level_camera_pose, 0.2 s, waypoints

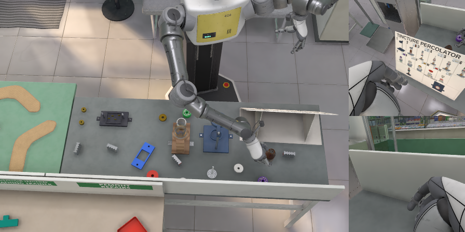R 425 1886 725, 62 79 4, 7 -1 -100, 40, tips 13 12 129, 16 90 130, 7 47 80, -10 43 72. L 478 1519 1156, -47 87 16, -70 -48 53, 104, tips 9 10 133, 25 -112 135, 6 -113 135, -11 -113 131. Base. Camera 2812, -2 89 45, 100 2 0
R606971431562579504507499400040t500500500i500500500m500500500r500500500 L620880539453587516430452553104t500500500i500500500m500500500r500500500 B500500500

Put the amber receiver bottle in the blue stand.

R604973436561579510518499402040t500500501 L620880539453587516430453553104
